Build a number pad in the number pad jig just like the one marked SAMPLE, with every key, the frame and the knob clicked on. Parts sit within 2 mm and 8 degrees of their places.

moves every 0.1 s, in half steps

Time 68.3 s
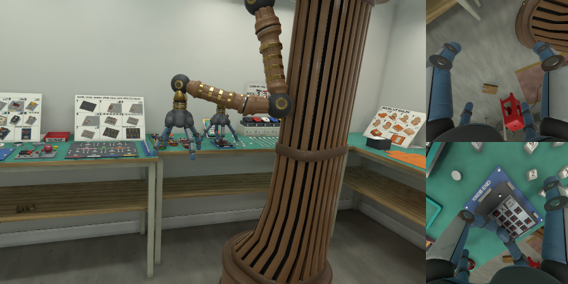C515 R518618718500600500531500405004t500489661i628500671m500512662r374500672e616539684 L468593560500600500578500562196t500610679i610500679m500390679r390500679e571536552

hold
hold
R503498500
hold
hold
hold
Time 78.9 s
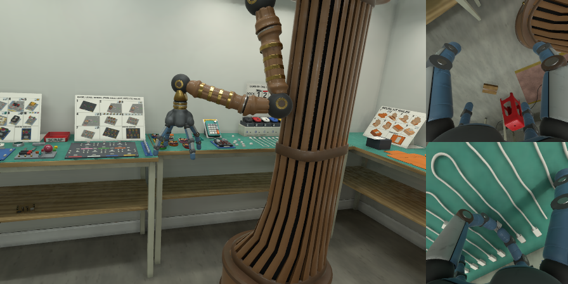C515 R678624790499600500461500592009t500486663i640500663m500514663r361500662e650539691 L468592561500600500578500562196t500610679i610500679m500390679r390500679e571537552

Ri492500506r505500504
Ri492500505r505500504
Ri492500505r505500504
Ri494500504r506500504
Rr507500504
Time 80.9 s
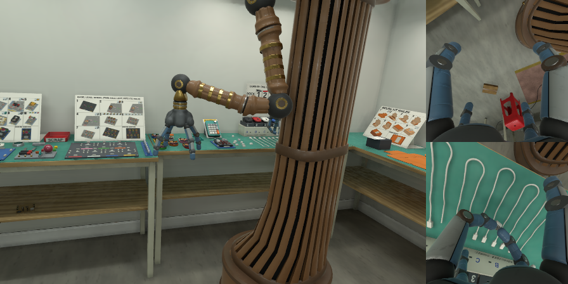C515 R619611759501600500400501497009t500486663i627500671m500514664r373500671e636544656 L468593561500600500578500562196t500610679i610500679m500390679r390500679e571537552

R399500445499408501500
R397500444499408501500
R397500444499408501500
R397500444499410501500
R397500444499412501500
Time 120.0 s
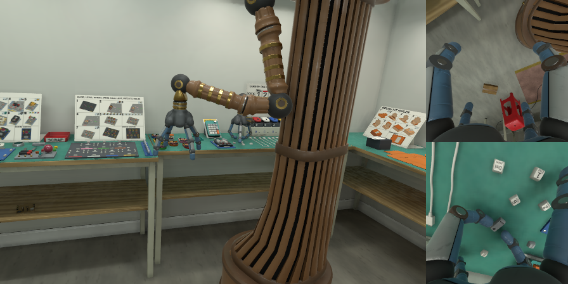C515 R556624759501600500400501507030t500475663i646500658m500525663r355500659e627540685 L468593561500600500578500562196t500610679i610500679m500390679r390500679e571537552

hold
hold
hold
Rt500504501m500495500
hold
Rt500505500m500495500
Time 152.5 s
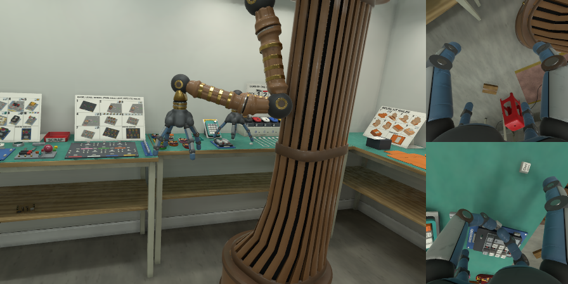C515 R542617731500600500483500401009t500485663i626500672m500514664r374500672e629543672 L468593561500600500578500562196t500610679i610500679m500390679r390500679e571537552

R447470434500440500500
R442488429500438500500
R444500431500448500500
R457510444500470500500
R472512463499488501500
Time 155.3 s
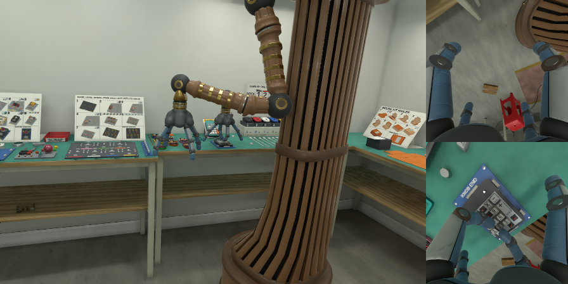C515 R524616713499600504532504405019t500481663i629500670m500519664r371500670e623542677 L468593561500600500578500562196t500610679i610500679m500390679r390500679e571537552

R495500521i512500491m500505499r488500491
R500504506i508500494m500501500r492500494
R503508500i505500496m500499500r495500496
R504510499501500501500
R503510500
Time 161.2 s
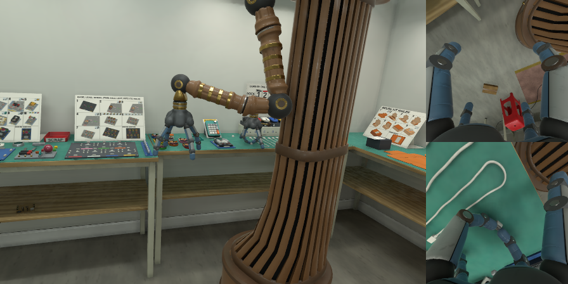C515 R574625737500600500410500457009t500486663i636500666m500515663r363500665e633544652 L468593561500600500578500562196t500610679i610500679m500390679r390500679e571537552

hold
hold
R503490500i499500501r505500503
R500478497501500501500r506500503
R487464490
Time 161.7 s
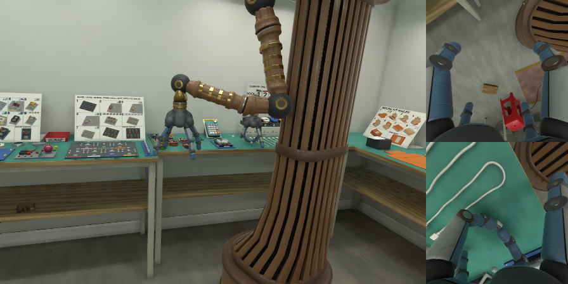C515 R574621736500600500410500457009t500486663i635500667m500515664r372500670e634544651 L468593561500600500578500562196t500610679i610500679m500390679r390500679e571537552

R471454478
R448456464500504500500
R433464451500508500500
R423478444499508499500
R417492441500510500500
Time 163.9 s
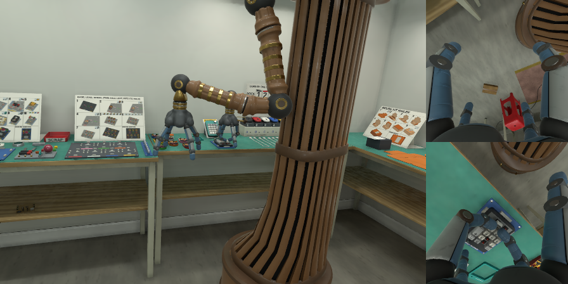C515 R531617708501600500405500469009t500486663i635500667m500515664r373500671e628543669 L468593561500600500578500562196t500610679i610500679m500390679r390500679e571537552

R503510500
R503506500
R503504500
hold
hold
hold
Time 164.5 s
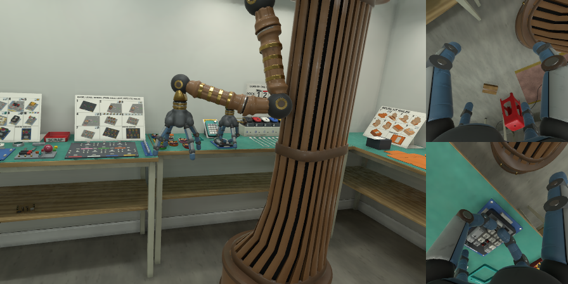C515 R532618708500600500405500469009t500486663i635500667m500515664r373500671e628543669 L468593561500600500578500562196t500610679i610500679m500390679r390500679e571537552

R503498500501500501500t500501499m500497498
Rt500501500m500499500
R501496499t500499500m500501500
R503494500t500498500m500502500
R510490502501500496500t500497500m500503500
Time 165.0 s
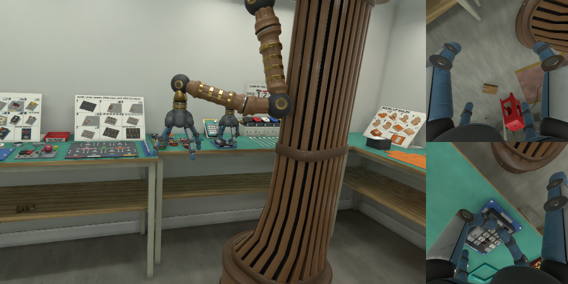C515 R532618708500600500405500469010t500486663i635500667m500516664r373500671e628543669 L468593561500600500578500562196t500610679i610500679m500390679r390500679e571537552

R518486504503500492500t500493500i505500496m500507500r491500495
R527488507504500490500t500491500i508500494m500509500r488500493
R531494509504500487500m500507499r487500491
R521500505i506500494r490500492
R507504502i505500496r492500494
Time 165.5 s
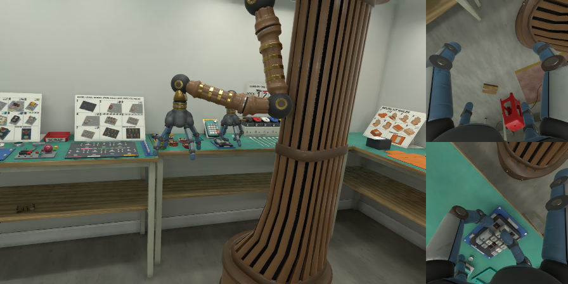C515 R538616710509600503405509469029t500476663i641500662m500525663r359500661e628543668 L468593561500600500578500562196t500610679i610500679m500390679r390500679e571537552

R503508500
R501510501i503500497r497500497
R503510500i505500496
R503510500r499500499
R503510500
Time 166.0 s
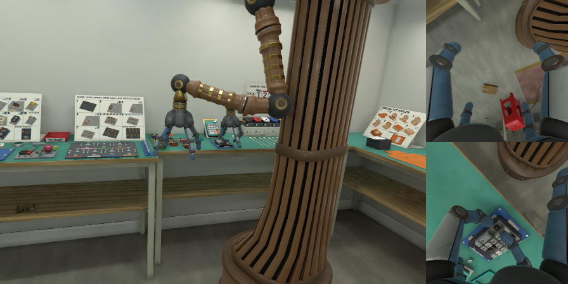C515 R537618710508600503405509469028t500476663i644500659m500523660r354500657e628543669 L468593561500600500578500562196t500610679i610500679m500390679r390500679e571537552

R504510499m500502503
Ri502500498
Rm500504505
hold
Rm501505506
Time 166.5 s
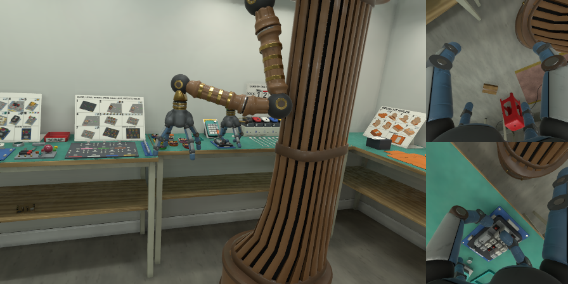C515 R537619710508600503405509469027t500476663i644500659m500522660r354500657e628543669 L468593561500600500578500562196t500610679i610500679m500390679r390500679e571537552

R506504500m501506507
R506492500i503500497
R510478502m500507507
R530468510
R556464523m500499499
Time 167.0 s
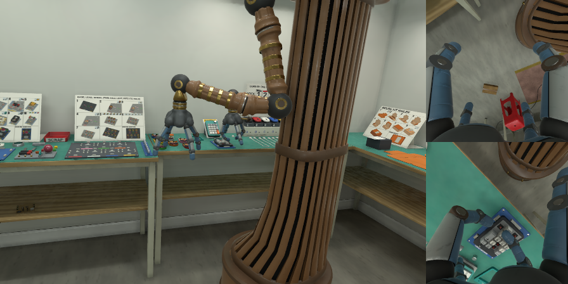C515 R542613712508600503405509469034t500476663i644500660m500529667r354500657e629544666 L468593561500600500578500562196t500610679i610500679m500390679r390500679e571537552

R584472535500508500500m500497496
R604482544500520500500m500496496e515500424
R611490548500532500500e507498429
R611496551501544499500e502496445
R613500550501554499500e499496456
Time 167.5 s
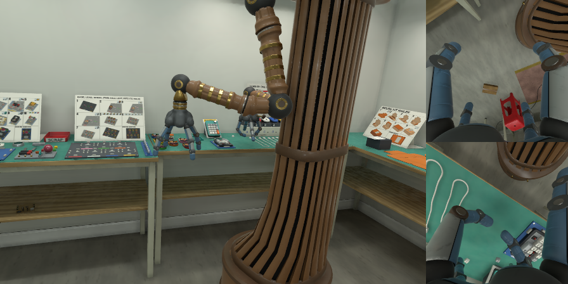C515 R570610724507600500400507497030t500476663i644500660m500525663r354500657e633544647 L468593561500600500578500562196t500610679i610500679m500390679r390500679e571537552

R613500550501560499500e496496467
R614498548500566500500e492496477
R614498548501570501500
R613498550503574500500
R613498550501576499500
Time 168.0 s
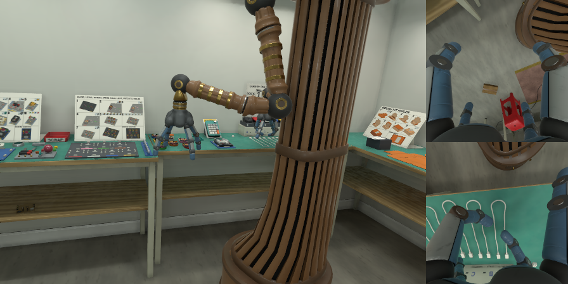C515 R597610736505600497416506554030t500476663i644500660m500525663r354500657e631543641 L468593561500600500578500562196t500610679i610500679m500390679r390500679e571537552

R611498548503578500500
R611498548503578500500
R611498548503578500500
R611498548503580500500
R613500547503578500500
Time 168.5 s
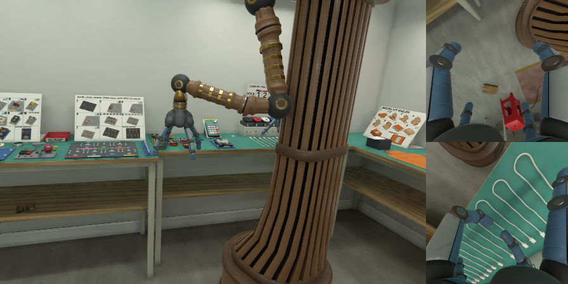C515 R631609750501600496485504599030t500476663i644500660m500525663r354500657e631544648 L468593561500600500578500562196t500610679i610500679m500390679r390500679e571537552

R611498548504576499500
R610498547504574499500
R610498547504570499500
R611498548503564497500
R610498547501560499500
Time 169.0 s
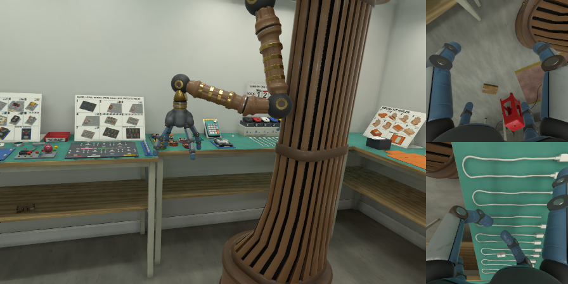C515 R662609764500600499551501586030t500476663i644500660m500525663r354500657e638544662 L468593561500600500578500562196t500610679i610500679m500390679r390500679e571537552

R610498547501556499500
R610496547503548497500
R610498547504536499500
R605506545503524500500e556486557
R596520541501512499500
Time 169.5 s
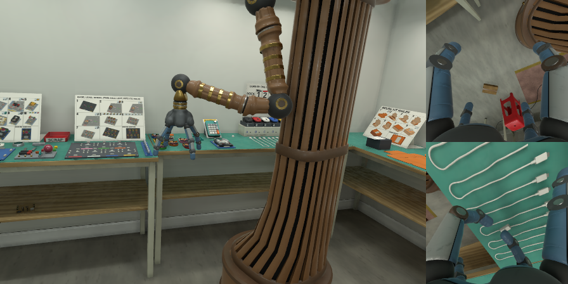C515 R692611777500600500578500562030t500476663i644500660m500525663r354500657e652542679 L468592561500600500578500562196t500610679i610500679m500390679r390500679e571537552

R584534532
R556538523
R532534513
R511520503
R501504499
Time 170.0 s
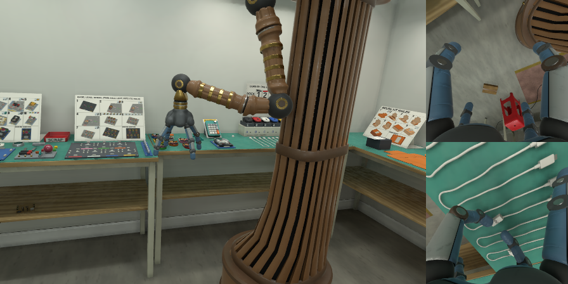C515 R704619781500600500579500562030t500476663i644500660m500525663r354500657e660538688 L469592561500600500578500562196t500610679i610500679m500390679r390500679e571537552

hold
hold
hold
hold
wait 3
R497498497
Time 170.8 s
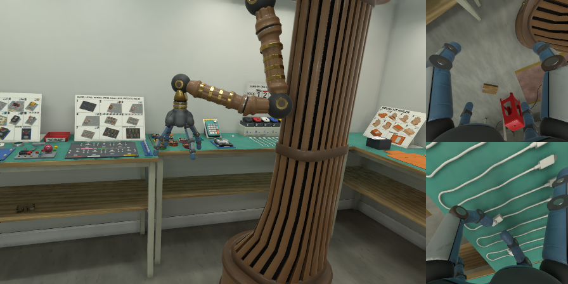C515 R704619781501600500578499562030t500476663i644500660m500525663r354500657e660539687 L469592561500600500578500562196t500610679i610500679m500390679r390500679e571537552

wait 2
R500498497
hold
R500500497
R501514496
R501528496
R501524496
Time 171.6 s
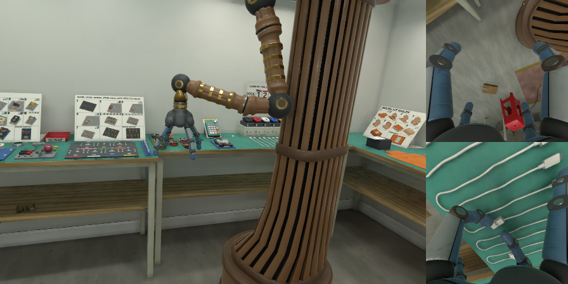C515 R703623781500600500578500562030t500476663i644500660m500525663r354500657e660539687 L469592561500600500578500562196t500610679i610500679m500390679r390500679e571537552

R501512499501498501500
hold
R500498497500500500500
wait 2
Rt500503500i502500498m500497500
Rt500505500m500494500
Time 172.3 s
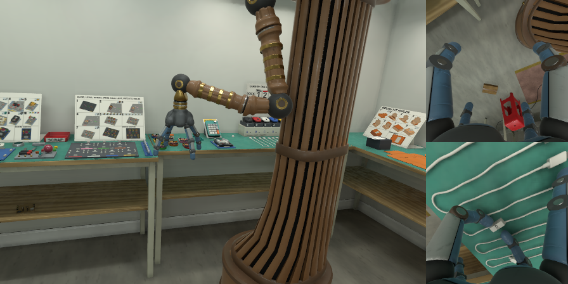C515 R704624781500600500578500563029t500476663i644500660m500525663r354500657e660538688 L469592561500600500578500562196t500610679i610500679m500390679r390500679e571537552

Rt500505500
Rt500506499i503500497m500494499
Rt500506499m500494499
Rt500505500m500494500
Rt500505500m500495500
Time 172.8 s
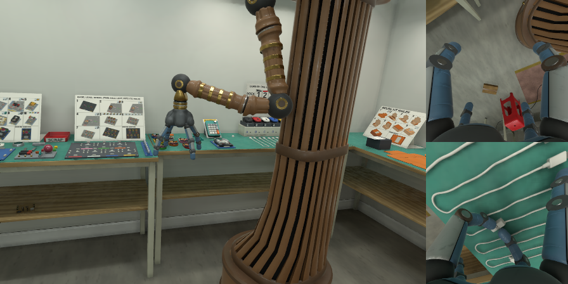C515 R704624781500600500578500563011t500485663i642500661m500516663r354500657e660538688 L469592561500600500578500562196t500610679i610500679m500390679r390500679e571537552

Rt500505500m500495500
Rt500501500m500499499
Rt500502498i502500498m500495496r503500503
Rt500502497i498500501m500494495r507500506
Rt500503498i496500503m500493496r508500506
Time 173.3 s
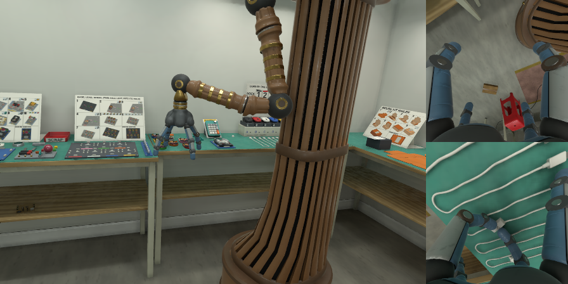C515 R704624781500600500578500563009t500486663i640500663m500515664r356500660e660538688 L469592561500600500578500562196t500610679i610500679m500390679r390500679e571537552

Ri497500503r508500506
Ri499500500m500494496r508500506
Rt500504497i501500499r507500505
Ri499500500r508500505
Ri494500504r507500504
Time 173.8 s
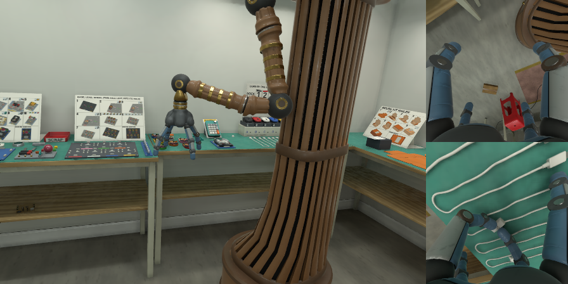C515 R704624781500600500578500563009t500486663i635500666m500515664r369500668e660538688 L469592561500600500578500562196t500610679i610500679m500390679r390500679e571537552

hold
R500490497i494500504r503500502
R497478497
R480458491
R458444480i498500501
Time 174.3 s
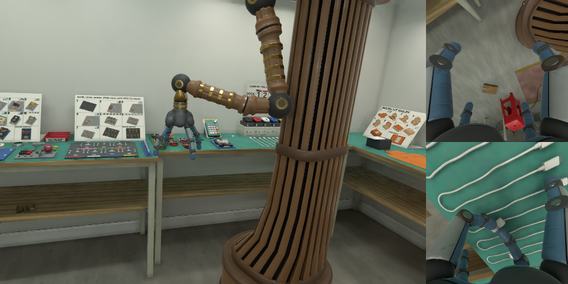C515 R702619780500600500578500563009t500486663i628500671m500515664r374500671e658539686 L469592561500600500578500562196t500610679i610500679m500390679r390500679e571537552

R431448467500490500500
R409460458500478500500
R395478452500458500500
R387492450499438501500
R386500449497422500500
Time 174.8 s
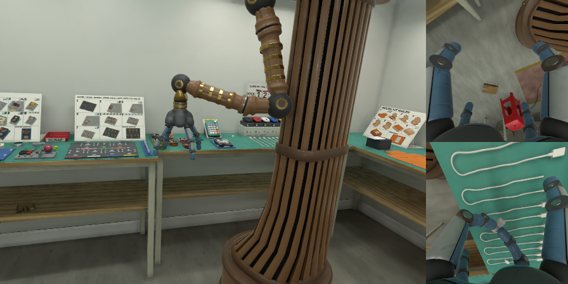C515 R677610770500600501555499583009t500486663i627500672m500515664r374500672e644544670 L468593561500600500578500562196t500610679i610500679m500390679r390500679e571537552

R387502450499414499500
R390502450499410501500
R395500452499406501500
R399500456499406501500e465498450
R403500458499406501500
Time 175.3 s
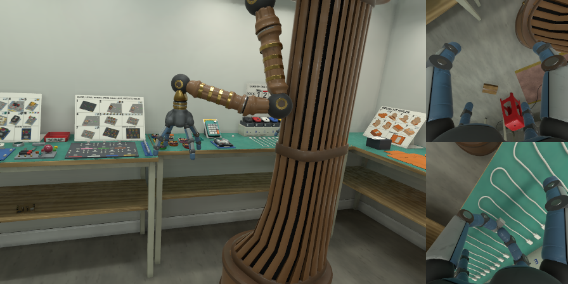C515 R646611757500600501471500596009t500486663i627500672m500515664r374500672e633544654 L468593561500600500578500562196t500610679i610500679m500390679r390500679e571537552

R409500458500406500500
R410500459500406500500
R411500461499406501500
R411500461499406501500
R413502459500406500500e499496470
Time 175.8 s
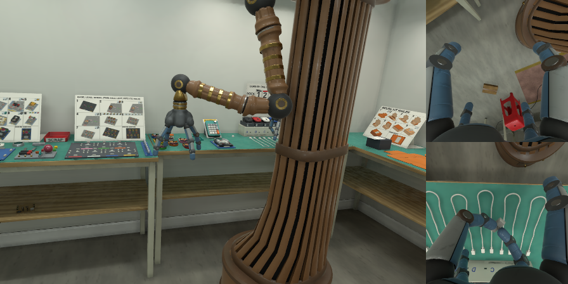C515 R620611746500600500406500534009t500486663i627500672m500515664r374500672e630543643 L468593561500600500578500562196t500610679i610500679m500390679r390500679e571537552

R414500461500406500500e502496476
R411498461499406501500e509498483
R410500459499406501500
R410500459499406501500
R407500459499406501500
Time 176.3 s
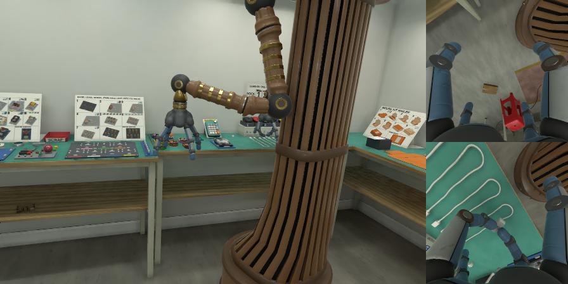C515 R595611736501600500416501445009t500486663i627500672m500515664r374500672e633543639 L468593561500600500578500562196t500610679i610500679m500390679r390500679e571537552

R402500456500406503500
R397500455500406503500
R395498455501410501500e501504527
R392498452499414501500e494504537
R392500452499422501500
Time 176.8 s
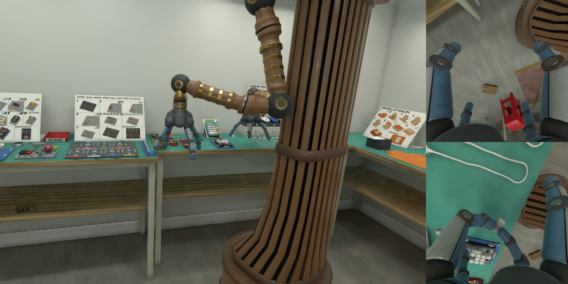C515 R565611723501600500490500400009t500486663i627500672m500515664r374500672e635544647 L468593561500600500578500562196t500610679i610500679m500390679r390500679e571537552

R392500452500432503500
R393498453500452503500
R397498455500472503500
R403506458499486504500
R411512461
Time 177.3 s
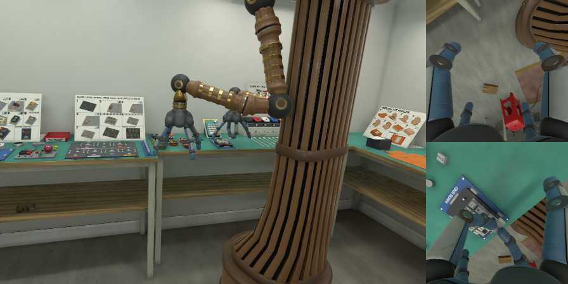C515 R536612711501600501532501405009t500486663i627500672m500515664r374500672e629544666 L468593561500600500578500562196t500610679i610500679m500390679r390500679e571537552

R431516472
R455518482
R479512490
hold
hold
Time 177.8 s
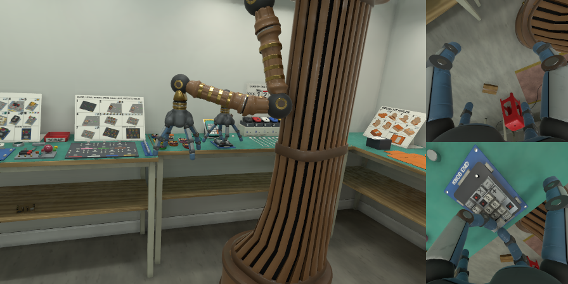C515 R524615706500600501532500405009t500486663i627500672m500515664r374500672e623542674 L468593561500600500578500562196t500610679i610500679m500390679r390500679e571537552

R503498503499502501500
hold
hold
hold
hold
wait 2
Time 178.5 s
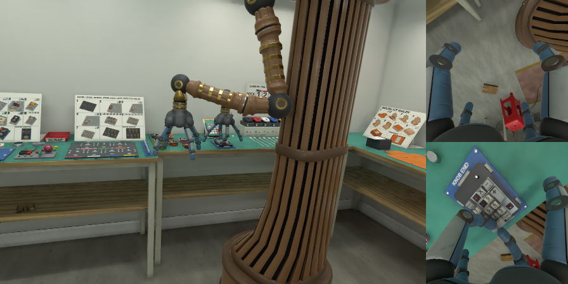C515 R524615706500600500531500405009t500486663i627500672m500515664r374500672e623542675 L468593561500600500578500562196t500610679i610500679m500390679r390500679e571537552

hold
R504500501
hold
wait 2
R506504497
R507508496500498500500
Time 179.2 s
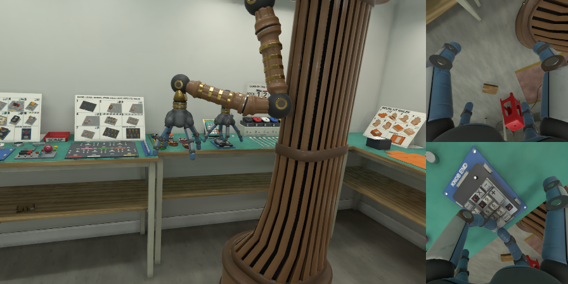C515 R525616706500600500531500405009t500486663i627500672m500515664r374500672e624542674 L468593561500600500578500562196t500610679i610500679m500390679r390500679e571537552

R506510497
R503508500
R503506500
R503504500
hold
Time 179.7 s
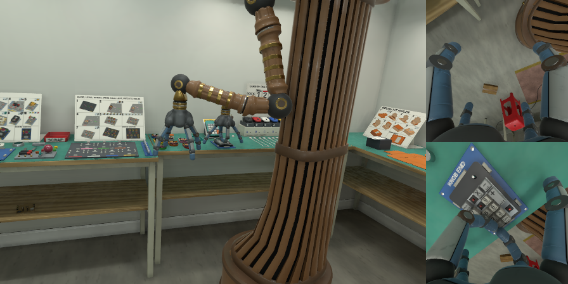C515 R525618706500600500532500405001t500489661i627500672m500510661r374500672e624542674 L468593561500600500578500562196t500610679i610500679m500390679r390500679e571537552

hold
Rm500499500
Rt500502502i519500486m500499503r480500486
Rm500498503
Rt500503502
Rt500494501m500506501
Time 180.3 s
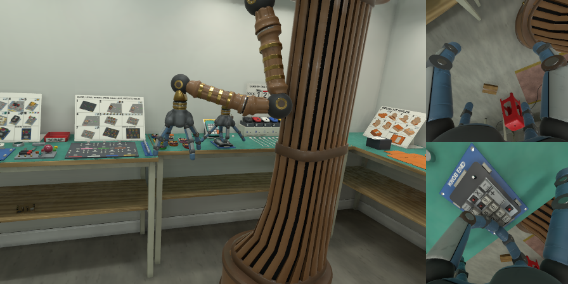C515 R525618706500600500532500405000t500491663i642500661m500508663r357500660e624542674 L468593561500600500578500562196t500610679i610500679m500390679r390500679e571537552

Rt500488500m500514500
Rt500487500i501500499m500517500
Rt500486500m500516500
Rt500492500m500509500
Rt500494500m500502500
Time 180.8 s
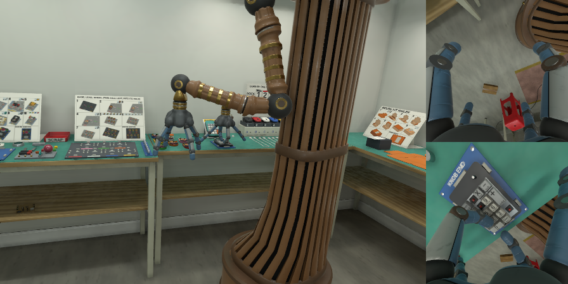C515 R525618706500600500532500405032t500475662i646500657m500526662r354500658e624542674 L468593561500600500578500562196t500610679i610500679m500390679r390500679e571537552

R503498500t500500501
R503496500
R501492501t500502500
R500488508504500501500
R497486517508500503500
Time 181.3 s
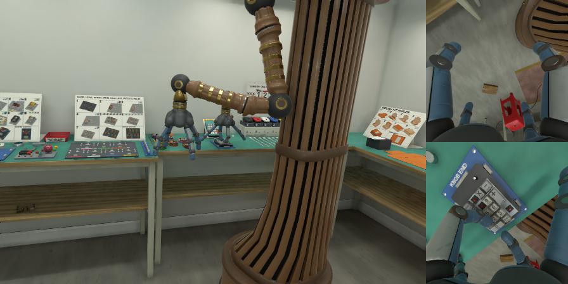C515 R525617706500600500532500405031t500475663i646500657m500525662r354500658e624542674 L468593561500600500578500562196t500610679i610500679m500390679r390500679e571537552

R494490525513500504500
R491496528513500504500
R496502515
R501506504
R503508500501500501500
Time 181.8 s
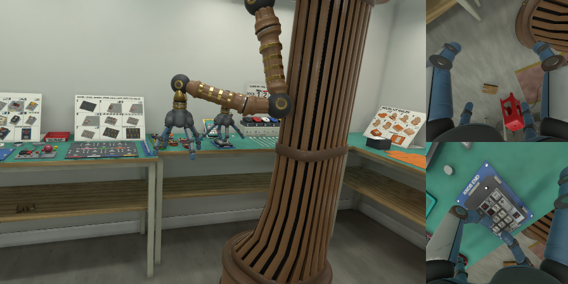C515 R523617712497600508532509406031t500475663i646500657m500525662r354500658e624542674 L468593561500600500578500562196t500610679i610500679m500390679r390500679e571537552

R503508500
R503510500
R503510500m500500501
R503510500
R501510501m499501503
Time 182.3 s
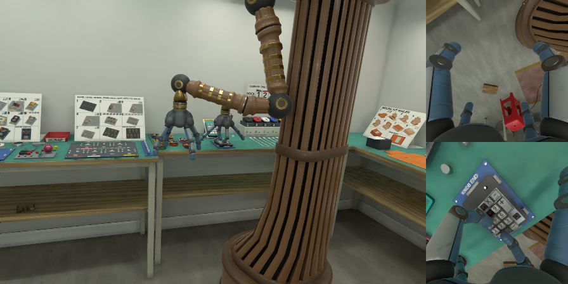C515 R523618712497600509532509406028t500475663i646500657m501523660r354500658e624542674 L468593560500600500578500562196t500610679i610500679m500390679r390500679e571537552

Rm499502504
R503508503m499503505
R503508503m498503506
Rm498504506
R503504503t500495500m498510507
R503490503t500490502m498518509
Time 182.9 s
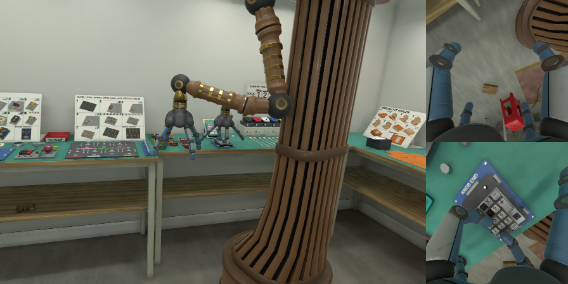C515 R523618712497600508532509406029t500475663i646500657m500523661r354500658e624542674 L468593560500600500578500562196t500610679i610500679m500390679r390500679e571537552

R503476506503504500500t500487507m498527515
R508464514503512500500t500485515m499530518
R512462524503524500500t500484513m500533514
R512470527503546500500t500488508m501517507
R511478528504568501500t500492503m501499500
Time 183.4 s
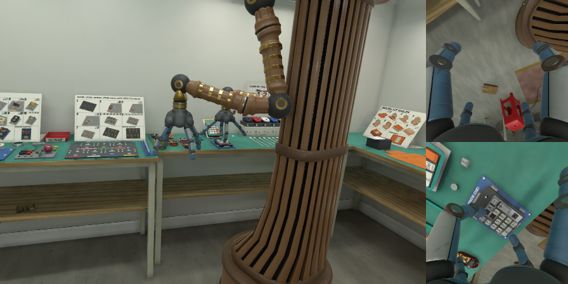C515 R524611716498599511517511402087t500454677i646500657m499560681r354500658e624542675 L468593561500600500578500562196t500610679i610500679m500390679r390500679e571537552

R510484530506582500500t500497500m501490497
R511488531507590499500t500498500m501490497
R511490531506592497500
R511492528504592496500
R511494531504592496500
